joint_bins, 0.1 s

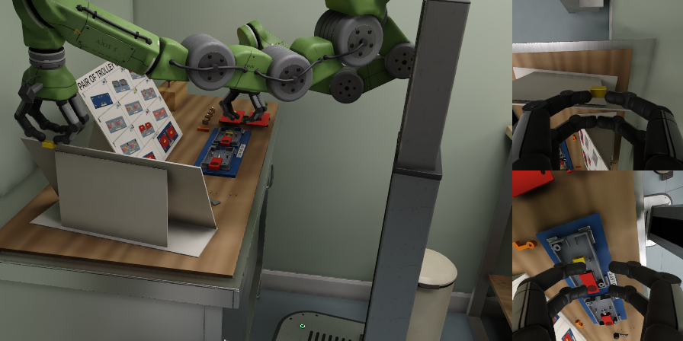R joints -10 -46 93 72 125 154 -44, 397 -100 74, 3 17 -99, -99 11 -1, 28, tips 18 -22 130, 18 22 130, -18 22 130, -18 -22 130. L joints 39 64 24 29 117 159 -100, 572 562 224, 6 -9 -99, 99 10 6, 16, tips 18 16 131, 18 -16 131, -18 -8 127, -18 6 127. Torso joints 726. Base. Camera -38 1408 621, 22 -88 -41, -96 -27 6

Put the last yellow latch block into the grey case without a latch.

128 130 123 131 129 127 129 57 128 128 128 128 128 128 128 128 128 128 128 128 123 107 160 117 126 130 133 2 128 128 128 128 128 128 128 128 128 128 128 128 131 128 128 128
